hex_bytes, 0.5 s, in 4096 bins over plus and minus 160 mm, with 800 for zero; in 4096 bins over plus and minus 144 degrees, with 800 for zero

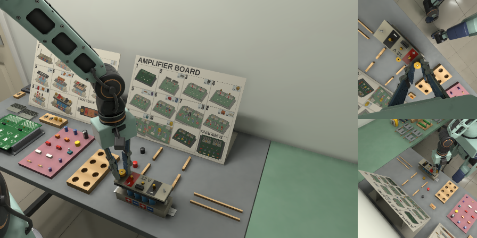R -153 569 526, 0 100 0, -81 0 -59, 21. Base. Camera 675, 1 59 80, 100 -2 0

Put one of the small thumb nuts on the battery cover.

7EA8098007FC7FC805BDB800800800
